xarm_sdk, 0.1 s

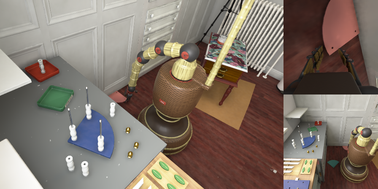R -1 -542 47, -17 -34 -93, -41 -83 38, 60. Base. Camera 1143 456 1628, -59 -41 -70, -67 73 14
arm.set_servo_cartesian([-0.5, -541.8, 46.9, 157.9, 0.1, -26.0])
arm.set_gripper_position(387)
base.move(0.0, 0.0, 0.0)

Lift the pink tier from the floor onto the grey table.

arm.set_servo_cartesian([0.4, -542.7, 45.2, 158.4, -0.4, -26.0])
base.move(0.0, 0.1, 0.0)
